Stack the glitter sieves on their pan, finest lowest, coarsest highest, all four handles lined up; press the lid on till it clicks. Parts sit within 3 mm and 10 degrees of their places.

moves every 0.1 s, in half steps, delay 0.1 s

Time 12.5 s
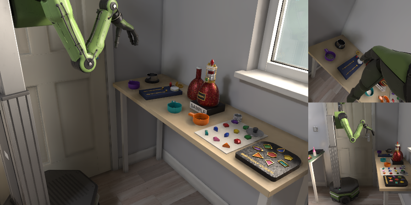C524 R463568598501600500570500571096t515488623i521606624m504606625r487607622e419578548

hold
R509510496502506499500
R525524490504514499500
R544542482507526498500
R562558474511536497500
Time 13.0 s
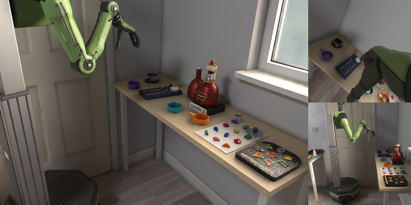C524 R468573596502600502577497563096t515488623i521606624m504606625r487607622e420580541

R574572467515542498500
R581580462517544498500
R586582461521544499500
R589582458523544499500
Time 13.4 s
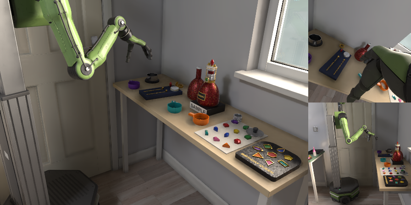C524 R485589589505599513593490535096t515488623i521606624m504606625r487607622e423580520

R587582456525542500500
R587582456529540501500
R588582454531538501500
R588580452530538503500
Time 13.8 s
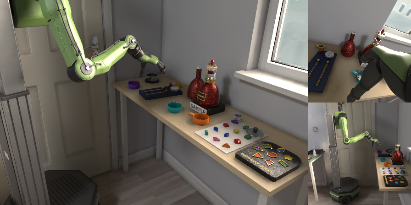C524 R503607581510595530599488504096t515488623i521606624m504606625r487607622e428576507

R586580453530536505500
R583578455532536506500
R575570457530532505500
R562560464526528504500
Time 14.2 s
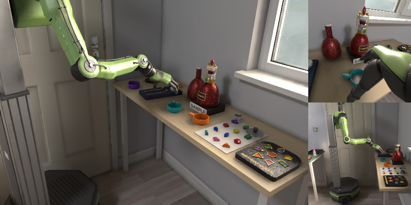C524 R520623572516587547597494477096t515488623i521606624m504606625r487607622e433573506

R550548473520522503500
R536534480516516502500
R522520487508510502500
R510506494502504500500
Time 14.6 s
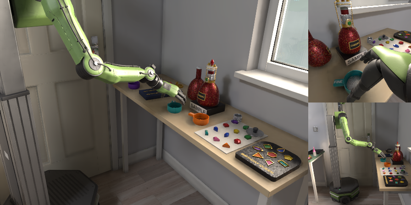C524 R528632568520581555594500465096t515488623i521606624m504606625r487607622e436573510

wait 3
R500500500
hold
R500500500i499500500m500491500r500498500
Ri497500500m500470494r500475500
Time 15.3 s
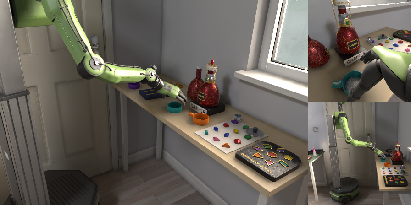C524 R528631568521581555594500465096t515488623i521606624m504605625r487606622e436573510

Ri495500500m501447474r501445484
Ri495500500m502448453r502440459
Rm502468456r503460446
Rr502487462
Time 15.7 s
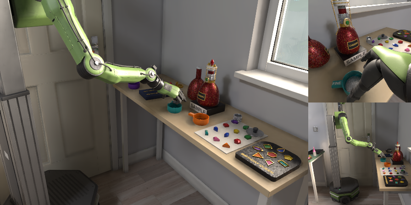C524 R528631568521581555594500465072t515488623i516605624m506545583r489542585e436573510

Rm501499492r501498483
Rm500500498r500500495
hold
hold
hold
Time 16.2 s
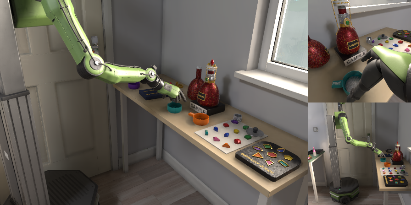C524 R528631568521581555594500465072t515488623i515605624m506544575r490540567e436573510

hold
R503514511500498500500t500505502i500495502
R507528520502496500500
R507540520502496500500t500504501
R506546516500496500500t500504501i500496501r500500499
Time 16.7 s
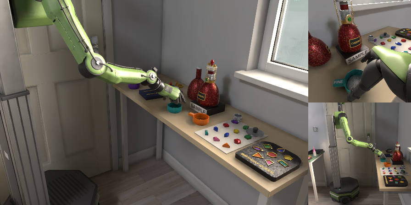C524 R529637571520581556594500467065t515492624i515601625m506544575r490540567e437573515

R502542509500496500500t500507502i500493502m500500498r500500498
R501532502t500503501i500499501m500500499r500500499
R500516500t500499499i500502499
Rm500500501r500500501
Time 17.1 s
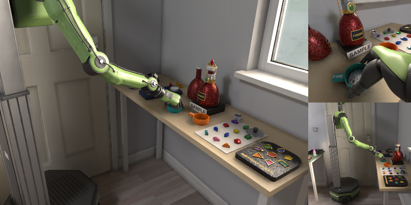C524 R529644572518581556595500469059t515496625i515597626m506544573r490540565e439573521

R500500500
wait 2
Rt500506500i500502499
Ri500501499
Rt500506501i500502499
Rt500502500i500506498
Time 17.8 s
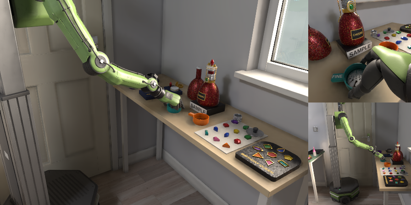C524 R530644572518581556595500469056t515498624i515594627m506544574r490540566e439573521

Rt500506501i500502500m500500499r500500499
Rt500511501i500497501m500500497r500500497
R500500500498498500500t500513501i500493501
R500498502487496503500m500500497r500500497
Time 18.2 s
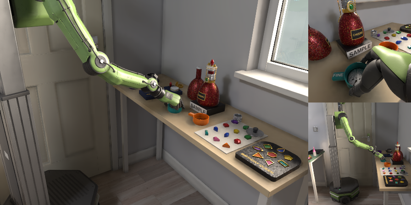C524 R530644572518581556595500469051t516503625i515595627m506544572r490541564e439573521

R501498504476494506500i500492501m500500497r500500497
R504496507463486509500t499510500m500500497
R504496509454478511500m500500497r500500497
R504498509452470509500i500493501m500500497r500500497
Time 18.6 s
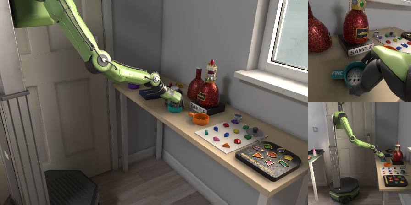C524 R530643573508593535598499479049t515505625i515594627m506544568r490541561e442571526

R502498507455462507500t500509500i500492501m500500497
R502498507458458502500m500500497r500501497
R501500506461454499500
R499502506464452497500m500501497
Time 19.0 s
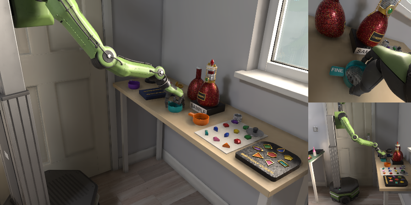C524 R530643573500600509600499505050t516505625i515594627m506544565r490541557e446569531

R499502506467450494500r500501499
R499500506467450490500
R497500503470448488500
R495502503471448485500
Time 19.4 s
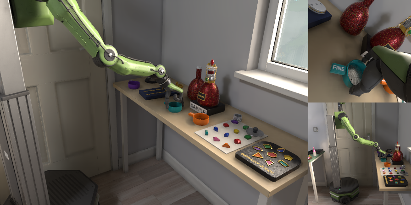C524 R530643574509598483589500545050t516505625i515594627m506545563r490542556e446569534

R493502502473450483500
R493502502474450479500
R493504502475450475500
R493504502478450474500
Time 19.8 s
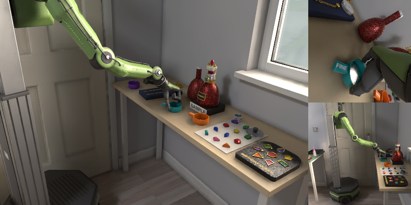C524 R529644574532590471567500575050t515505625i515594627m506545563r490542556e443571532

R492504500479452470500
R492506498481454467500
R492506498482456465500
R492506498484460463500
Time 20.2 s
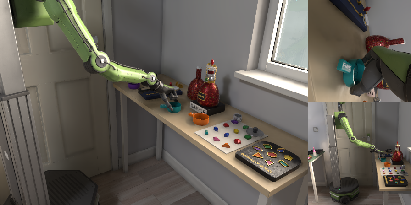C524 R529644574562575475538500593050t515505625i515594627m506545563r490542556e437574527

R493508496488466464500
R495508495493474471500
R497506497495484480500
R499500498499496496500
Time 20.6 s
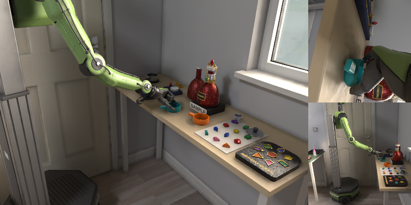C524 R528644574580558485519500598050t515505625i514594627m506545563r490542556e434576525

R500492498501508511500
R506478501504520524500
R503466503507526529500
R483458494510526527500
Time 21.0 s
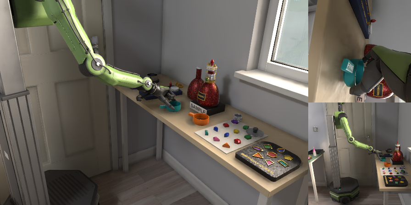C524 R529640574569569478530500595050t515505625i515594627m506545563r490542556e435575523

R453456480508524525500
R427460470504514517500
R412470464502502509500
R404478462501494504500t499509500i501492501r500501500
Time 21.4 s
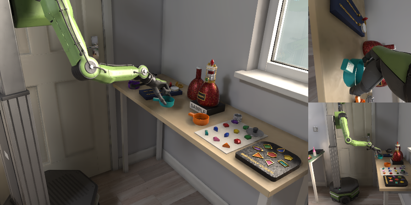C524 R517633569557578474540502592050t515505625i515594627m506545563r490542556e429577514

R405480460500490502500
R403484460500488502500
R402486462499488504500
R402486462499488504500
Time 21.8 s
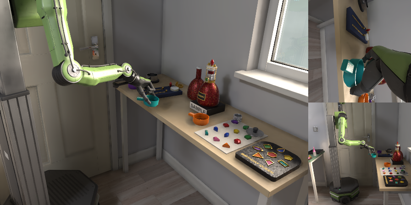C524 R493629560557579479532502595049t514505625i516593627m506545563r490543556e414574492

R406486463499488506500
R414488464499488506500
R425490469499490506500
R442494477499492504500t502509500
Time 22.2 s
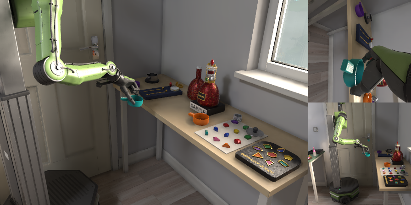C524 R475626552556581483524504597049t514505625i516593627m506545563r490543556e404567478

R461496484499494504500
R480498491
hold
R498500500
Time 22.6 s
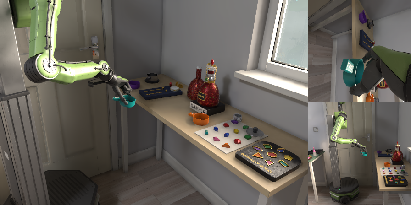C524 R470625550555582484521505598049t516505625i516593627m506545563r490543556e402565474

hold
hold
B500500495
B500500486
B500500475
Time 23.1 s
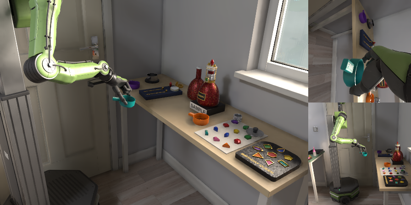C524 R469625549555582483522505597049t516505625i516593627m506545563r490543556e401565474

R500500498 B500500466
B500500457
B500500448
B500500441
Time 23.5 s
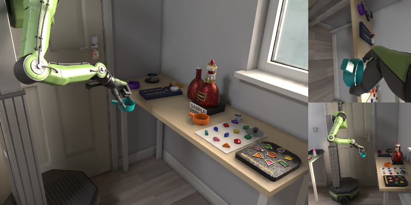C524 R469626534552582476535505594049t516505625i516593627m506545563r490543556e392565469

B500500435
B500500429
B500500424
R500500498 B500500421
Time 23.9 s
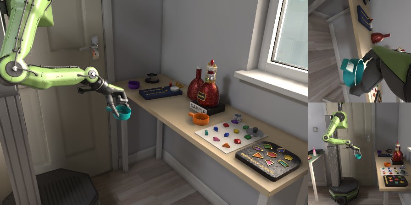C524 R464626511546582466553505584049t516505625i516593627m506545563r490543556e375565463

B500500420
B500500419
B500500419
B500500420
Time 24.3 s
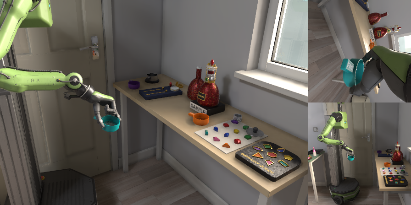C524 R453626485536582456572505569049t516505625i516593627m506545563r490543556e355564460

B500500423
R501498502 B500500428
B500500434
B500500440
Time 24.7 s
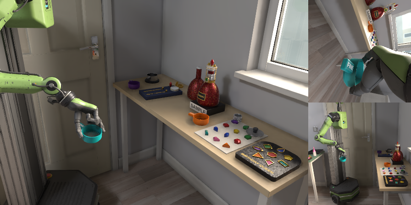C524 R438625466526582449585505552049t516505625i516593627m506545563r490543556e337564463

B500500447
B500500455
R501500502 B500500465
B500500474
